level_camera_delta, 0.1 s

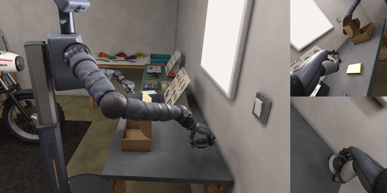R 276 572 840, 12 99 2, 96 -12 26, 66, tips 15 8 124, 21 93 125, 4 87 125, -12 85 121, -28 87 109. L -104 582 1496, 34 87 -36, -60 50 63, 0, tips 33 -79 95, 29 -110 121, 5 -40 64, -10 -38 58, -22 -37 55. Base. Camera 1487, 1 37 93, 100 -2 0

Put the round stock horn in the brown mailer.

R489493502501525497485t502528496i499479500m500494500r500497500l500500500 L500500500t500500500i500500500m500500501r500500501l500500500 B500500500
